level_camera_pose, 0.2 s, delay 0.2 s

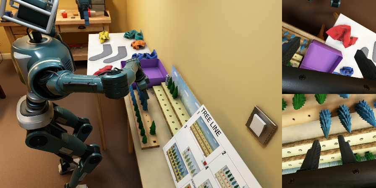R 47 644 841, 34 94 8, -23 0 97, 35. L -292 312 1053, 0 100 0, -43 0 90, 110. Base. Camera 758, 2 61 80, 100 -3 0
R512661460534594508477500597035 L427578513500600500457500590110 B500500500

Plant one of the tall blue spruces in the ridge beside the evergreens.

R511662460533594508477500597035
